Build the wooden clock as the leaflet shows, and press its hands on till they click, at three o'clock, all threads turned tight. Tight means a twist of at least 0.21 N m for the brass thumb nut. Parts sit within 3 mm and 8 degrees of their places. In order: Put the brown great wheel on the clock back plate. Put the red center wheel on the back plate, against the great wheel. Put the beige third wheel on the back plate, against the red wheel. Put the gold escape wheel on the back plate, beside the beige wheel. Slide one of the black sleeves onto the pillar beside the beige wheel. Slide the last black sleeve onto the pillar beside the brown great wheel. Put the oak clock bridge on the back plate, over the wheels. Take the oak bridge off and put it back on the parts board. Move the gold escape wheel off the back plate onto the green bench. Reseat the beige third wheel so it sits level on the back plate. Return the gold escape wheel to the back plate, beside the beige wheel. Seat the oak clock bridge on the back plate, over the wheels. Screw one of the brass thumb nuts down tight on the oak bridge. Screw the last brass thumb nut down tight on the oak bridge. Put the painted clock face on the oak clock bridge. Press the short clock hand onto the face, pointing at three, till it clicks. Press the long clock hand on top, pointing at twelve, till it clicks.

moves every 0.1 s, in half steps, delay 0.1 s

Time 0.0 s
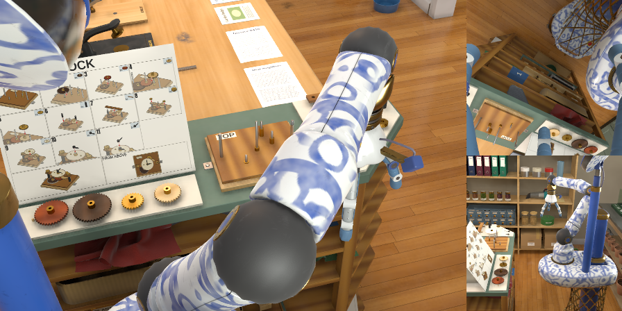C541 R536656405500600501404500471142t500418647i571541647m429541647e500601333

hold
E510497
E535491
E566483
E589477
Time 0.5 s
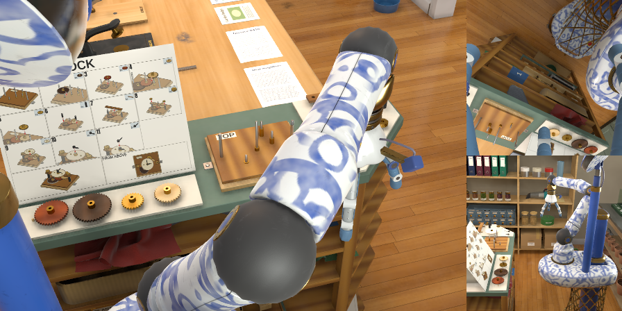C541 R536656405500600501404500471142t500418647i571541647m429541647e500601333

E593475
E576480
hold
hold
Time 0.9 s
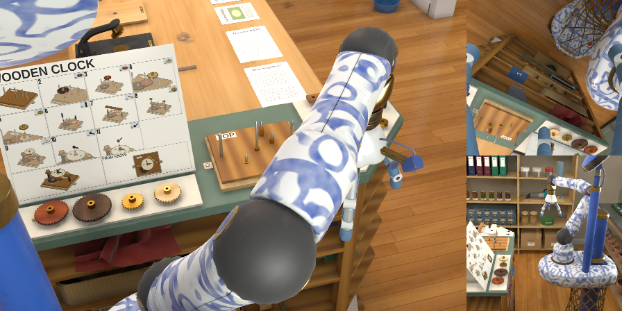C541 R536656405500600501404500471142t500418647i571541647m429541647e500601333

hold
hold
hold
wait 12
Re483488508
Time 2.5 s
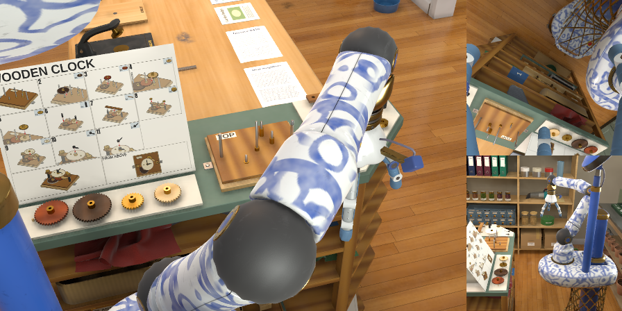C541 R536656405500600501404500471142t500418647i571541647m429541647e500601333

Re477484511
hold
hold
hold
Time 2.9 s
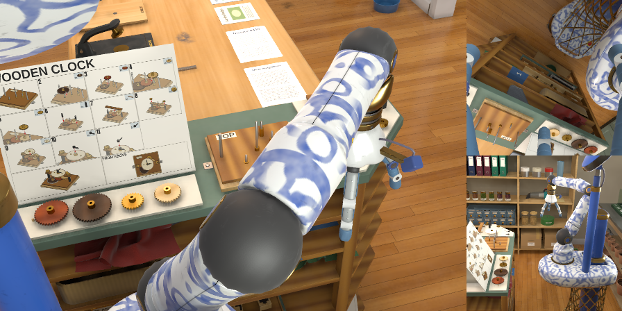C541 R536656405500600501404500471142t500418647i571541647m429541647e497599334

B506500500
B516499500
B527498500
B532498500
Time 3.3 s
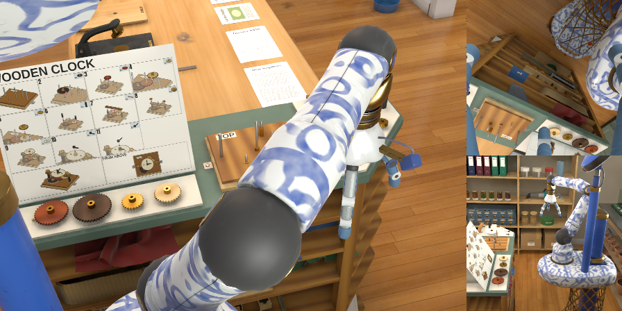C541 R535656409500600501404500471142t500418647i571541647m429541647e495599340

B530499500
B522499500
hold
hold
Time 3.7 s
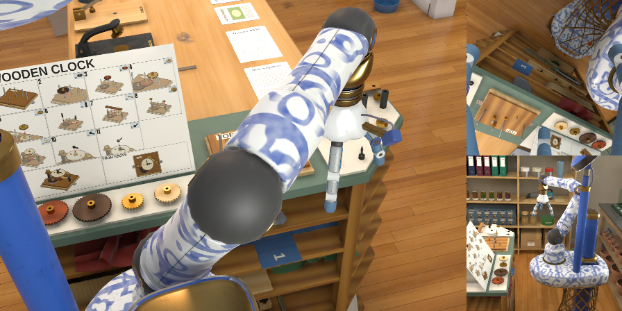C541 R532656421500600501404500471142t500418647i571541647m429541647e493599350

hold
hold
hold
hold
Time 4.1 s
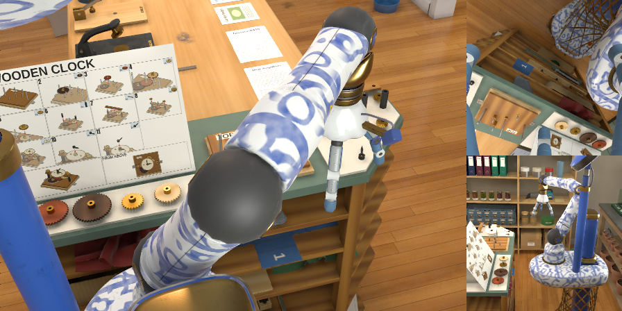C541 R533656421500600501404500471142t500418647i571541647m429541647e493599349

hold
hold
R485504504t500503500i498499500m502499500
R469512511500502500500t500508500i493496500m507496500
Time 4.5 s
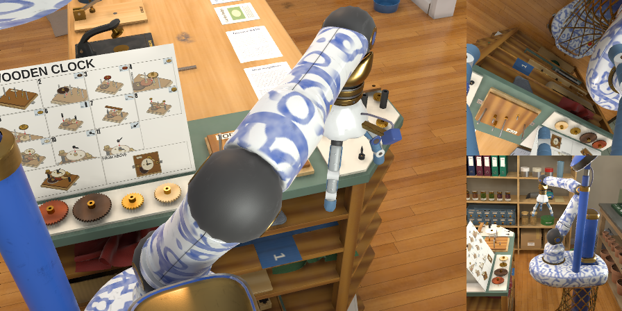C541 R532656421500600501404500471142t500418647i571541647m429541647e493599349

R446520518500504500500t500512500i490494500m510494500
R425528526500504500500t500511500i491495500m509495500
R404534532500506500500t500508500i491495500m509495500
R393538536500508500500t500506500i491495500m509495500
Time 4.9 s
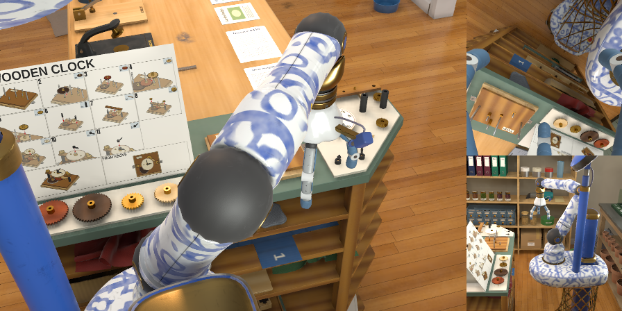C541 R521660424500600501404500474125t500430647i561535647m439535647e490598349

R391540538502508502500t500505500i491495500m509495500
R391540536502508502500t500505500i491495500m509495500
R391540536502510502500t500506500i491495500m509495500
R389540538502510502500t500507500i491494500m509494500
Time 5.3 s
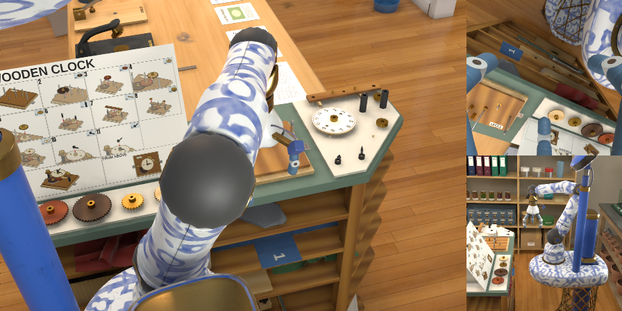C541 R498669432501600500402501480104t500437647i551530647m449529647e486595352

R389540538502510502500t500508500i491494500m510494500
R389542536502510502500t500508499i490494496m510494496
R389542538502510502500t500508499i490494492m510494492
R389540538502510502500t500508500i489494489m510494489
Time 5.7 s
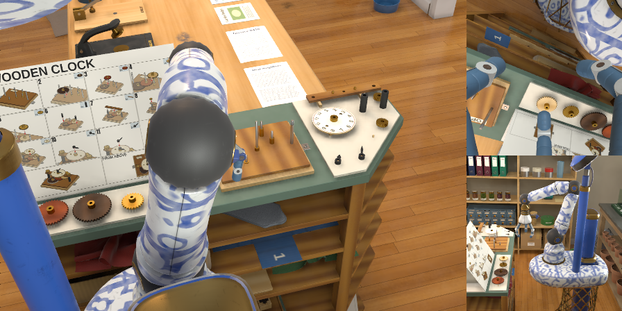C541 R471679441501600500401501488077t500447647i538522645m462521645e479589367

R389540538502510504500t500510498i489494489m510494489
R389540538502510504500t500512493i490495493m510495493
R389542538502510502500t500512489i492495496m509495496
R389542538502508502500t500512489i498499499m502499499
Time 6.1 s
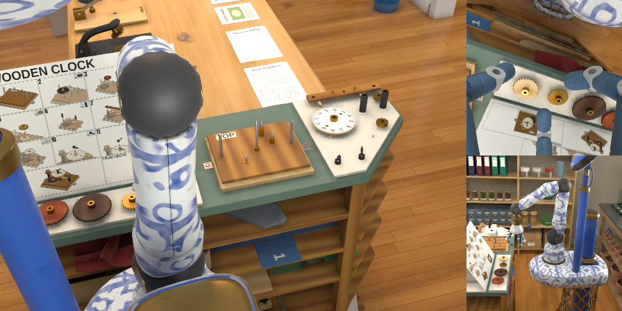C541 R447689449501600500400501496049t500461642i525515633m475515633e468586384

R389542538502508504500t500510492i497498499m503498499
R391542538502508504500t500508496i498499500m502499500
R397542537502506502500t500506499
R406540532502506502500t500496503i496498498m504498498
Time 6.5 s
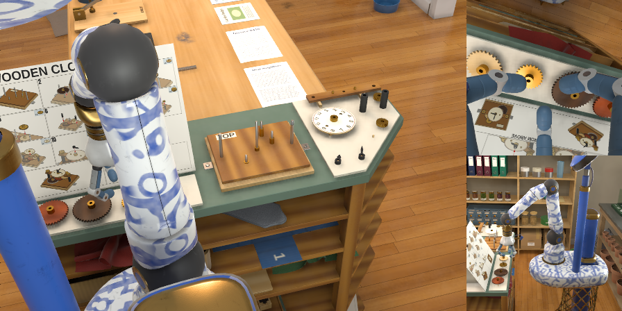C541 R426697456501600500400501502037t500472633i522513633m478513633e456587397

R431532522t500504498i485491491m515491491
R456522515t500498499i500500501m499500500
R479510510t500503498i502501501m498501501
Rt500502500i508505504m492505504
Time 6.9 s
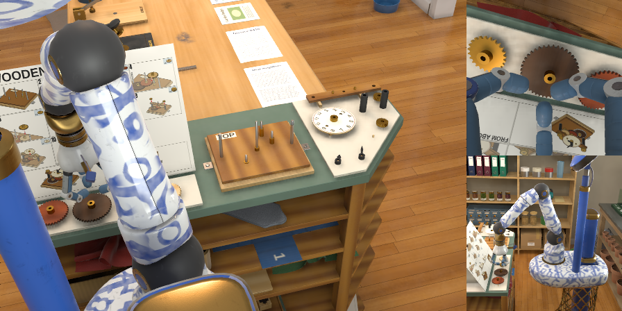C541 R410705461501600500400501505024t500474632i515508630m485508629e445591408

hold
R500498500
hold
hold
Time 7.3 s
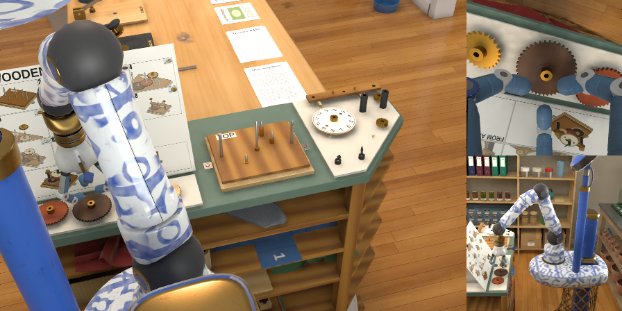C541 R409705461500600500400500505032t500476632i521512632m479512632e445591408

R498522498t500506501i496498501m504498501
R496542496
R496542496t500505500i496497500
R498530498t500504500i495497500m505497500
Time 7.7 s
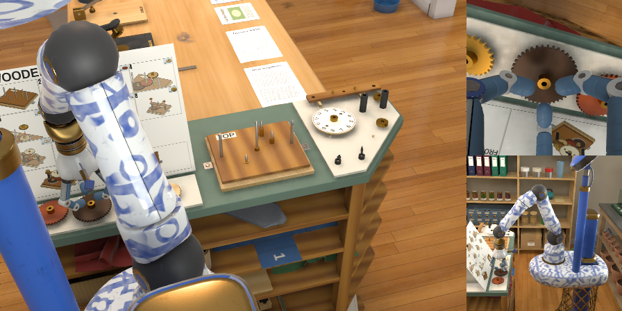C541 R409712461500600500400500505023t500482633i517510633m482510633e442593411

R500518500t500503500i495497500m505497500
R502512500t500503500i495497500
R502506500t500504500i495497500m505497500
R500502500t500499500i495497500m505497500
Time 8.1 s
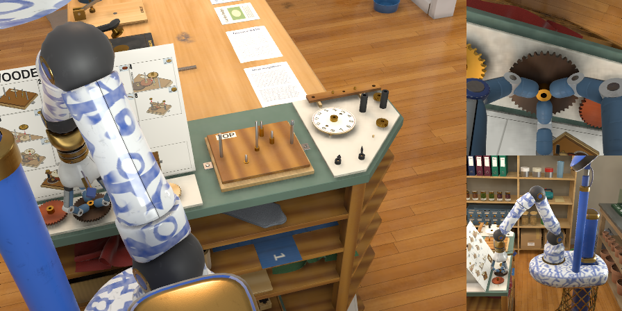C541 R409715461500600500400500505013t500485633i512507633m487508633e441594412

Rt500500499i499499499m501499499
Rt500502498i496498497m503498497
Rt500506497i494497495m506497495
Rt500506496i493496494m507496494
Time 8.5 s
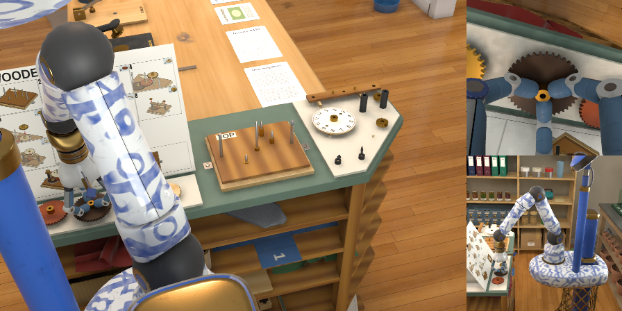C541 R409715461500600500400500505012t500485632i512506633m488507633e440594412

Rt500503498i496497497m504497497
R500496500
R500486500
R502474500i496498497
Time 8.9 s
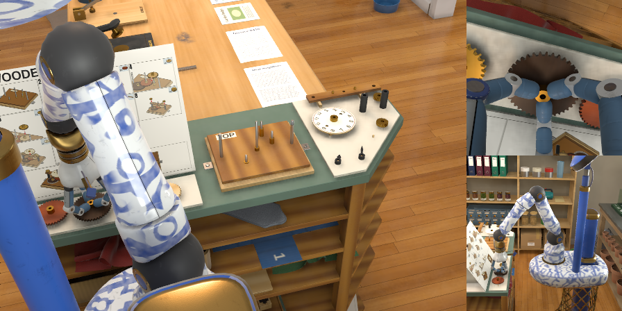C541 R409713461500600500400500505011t500485632i511506632m488506632e441593412

R512456503
R527442511
R556448520
R585460532t500504498i495497497m505497497
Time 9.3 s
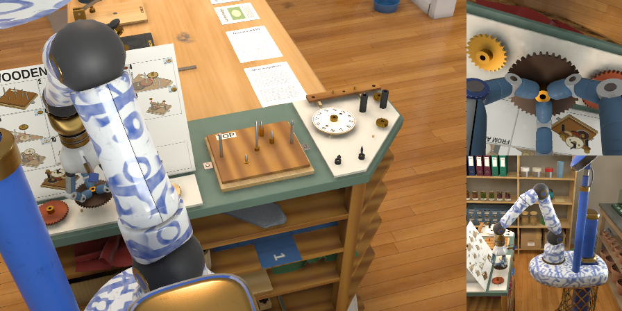C541 R415703463500600501400500505011t500485632i511506632m488506632e448590407

R604466538m505497496
R612466541t500505497i494496496m506496496
R616464541
R616464543498500498500
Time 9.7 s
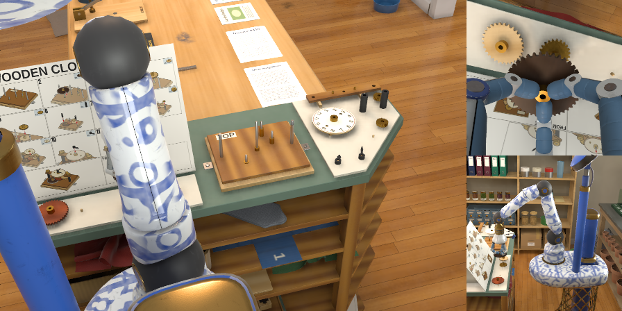C541 R436696471499600501400499505011t500486632i511506632m488506632e454589405

R616464543
R616466543
R618472543
R618478543
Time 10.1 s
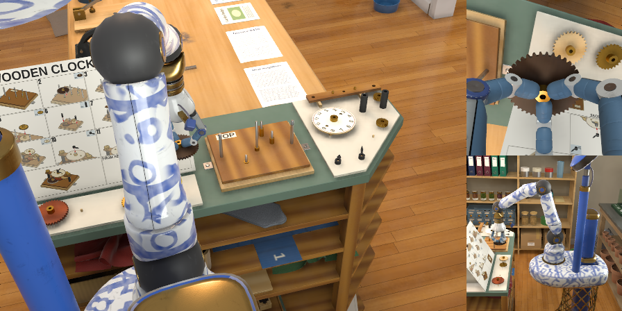C541 R465688482499600500400499504011t500486632i511506632m488506632e460589409

R618486543e509514545
R614494541
R596506537
R573520528
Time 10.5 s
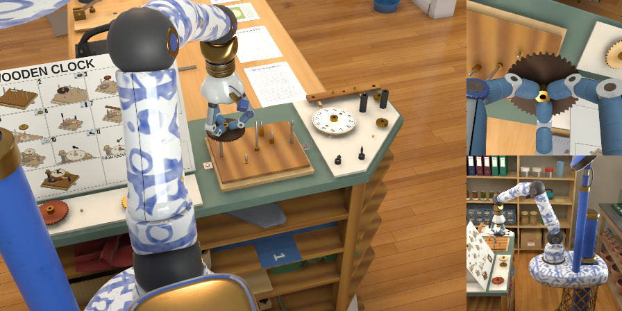C541 R487686490500600500400500504011t500486632i511506632m488506632e463592417

R542548517
R515572506
R502568502
R498550500
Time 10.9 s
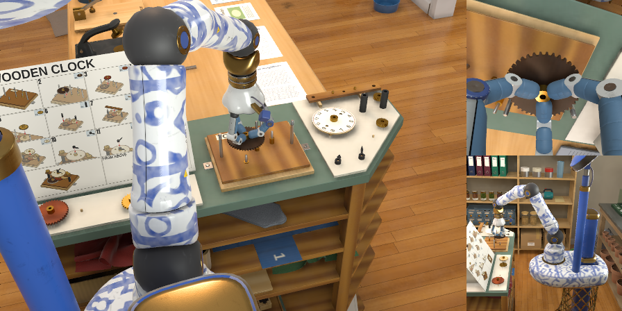C541 R496699493500600500400500504011t500486632i511506632m488506632e466597428

R498526498
Rt500504498i496497497m505497496
R500500500t500503499i497497498m504497497
hold
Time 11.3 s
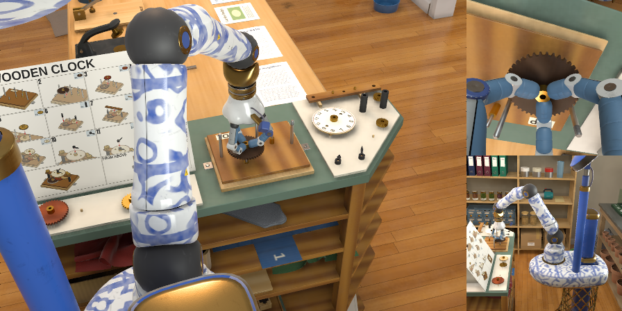C541 R495703493500600500400500504011t500486632i511506632m488506632e466598429

hold
R500506500
R500512500
R500516500
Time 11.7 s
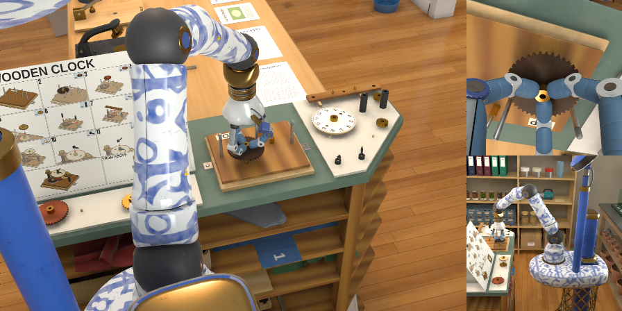C541 R496704493501600500400501504011t500485633i511506632m488506632e466598430

R500516500
R500518500
R498522500
R498522498
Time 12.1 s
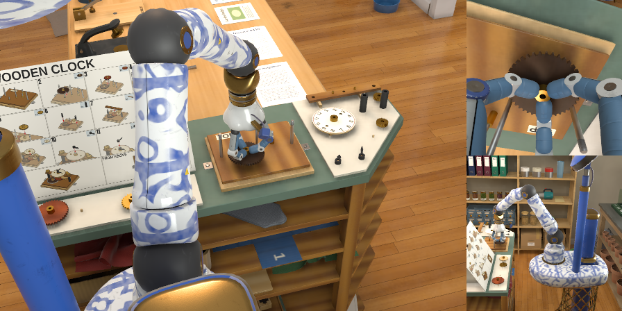C541 R496708493501600500400501505011t500485633i511505632m488506632e466599431

R500518500
R500510500
hold
hold
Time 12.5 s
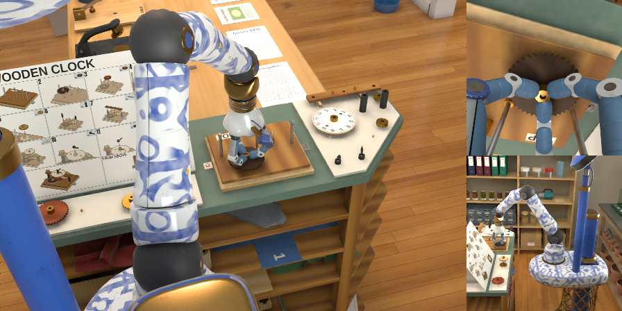C541 R495711493501600500400501505011t500485632i512505632m488506632e466600433

R500500500500500502500t500502499i498499499m502499499
R500496500t500501500i499500500m501500500
R500482500t500499500i501500500m499500500
R498466500t500498500i502501500m498501500
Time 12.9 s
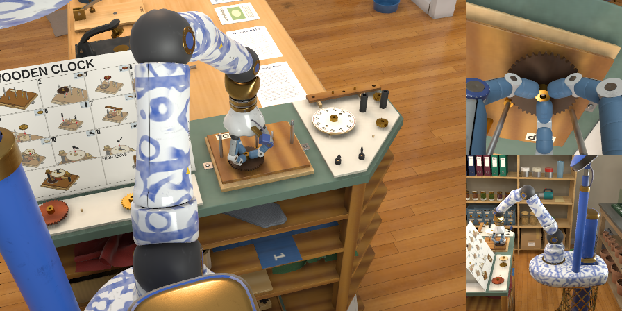C541 R495709493500600500400500505013t500485633i512506633m488507633e466600432

R494446497t500497499i502501499m498501499
R485432494500502500500t500497499i503501499m497501499
R469436490t500492500i508505500m493504500
R453450485t500494500
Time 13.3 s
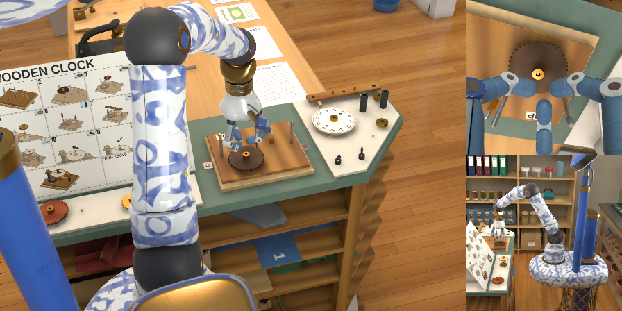C541 R493698492500600501400500505018t500482632i515507632m485508632e466596426

R434470479
R416486475498502500500t500499500i502502500
R401498471m499501500
R389506467500502500500
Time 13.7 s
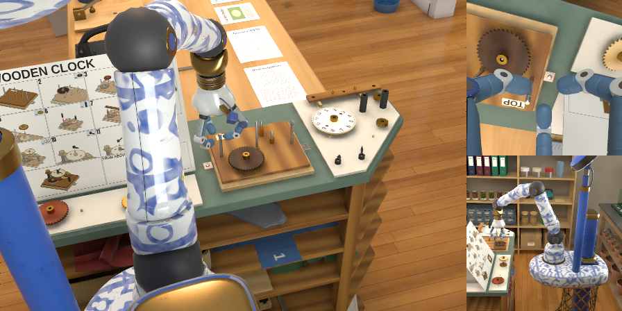C541 R477692487500600500400500506031t500476632i521511633m480511632e462592417

R385510465500502500500
R383514465500502502500
R385516465500504502500
R385516465e469500487
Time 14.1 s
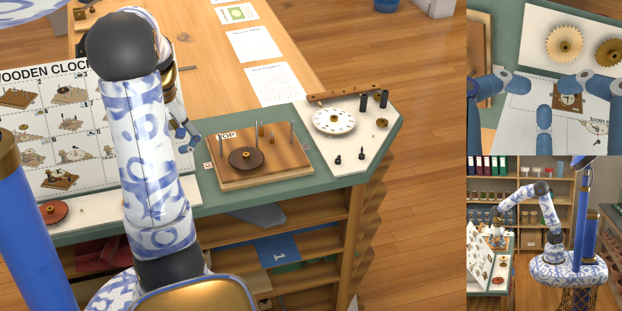C541 R448695478500600501400500509032t500476632i521512632m480512632e456589409

R385516465
R385516465500502502500
R387516465
R387514465500502500500
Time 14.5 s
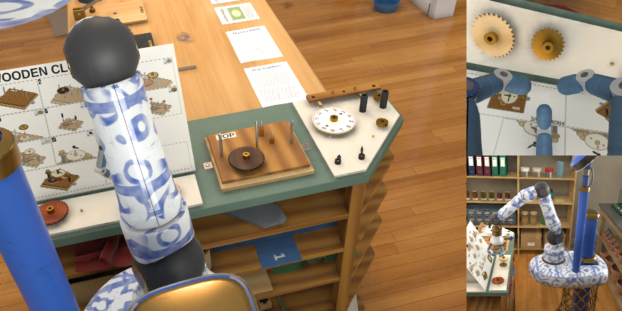C541 R423699470500600500401500510032t500476632i521512632m480512632e449590408

R385514467500502500500
R385516467500502502500
R393518468
R407520471500502502500
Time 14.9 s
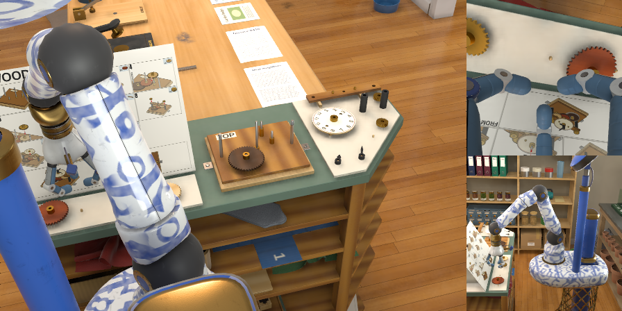C541 R398703462501600500401501512032t500476632i521512632m480512632e438593409

R432522480
R461522490
R484512496
R496504498
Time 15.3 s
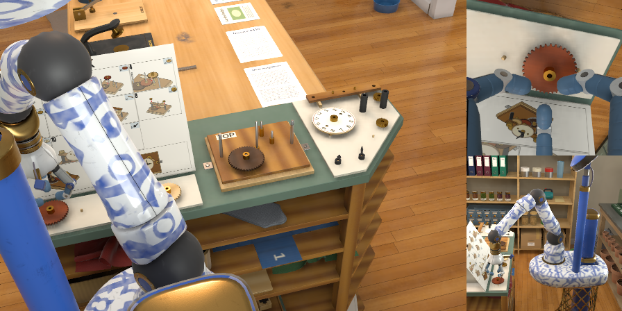C541 R388707459501600500401501512032t500476632i521512632m480512632e433596411

hold
hold
hold
hold
R498512496t500505500i496498500m504498500
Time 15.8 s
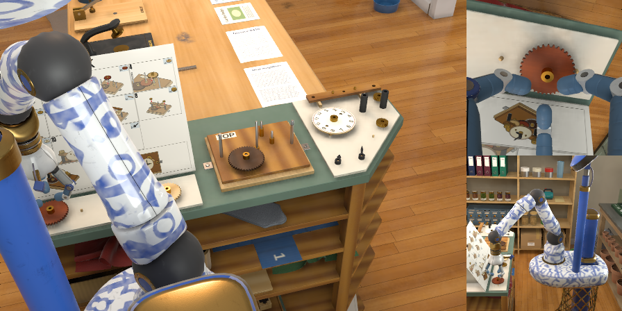C541 R387707459500600500401500512032t500476632i521512632m480512632e433596411

R497526492
R497530494t500505500i496498500m504498500
R500528496t500504500i496498500m504498500
R500520500i496498500m504498500
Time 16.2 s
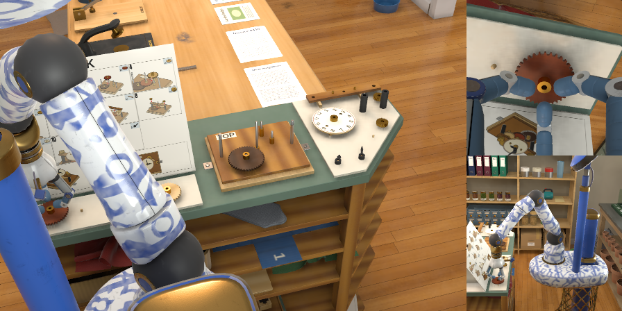C541 R387713458500600500401500512022t500482632i517510632m484510632e430598412

R500512500t500503500i496498500m504497500
R500506500t500504500i496497500m504497500
Rt500504500i496497500m504497500
Rt500499500i500499500m504498500
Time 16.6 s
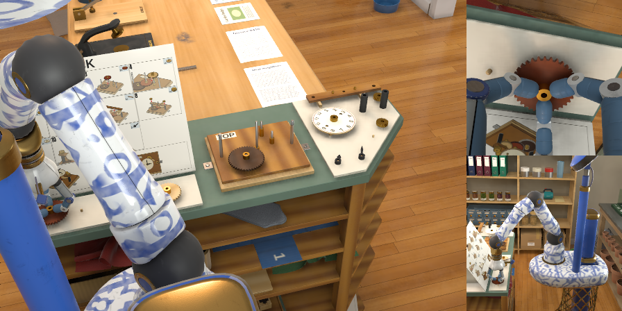C541 R387715458500600500401500512013t500485633i513507633m488507633e429598413

Rt500500499i498499499m502499499
Rt500503497i496498496m504498496
Rt500506496i493497495m505497495
Rt500504498i495497497m503498497
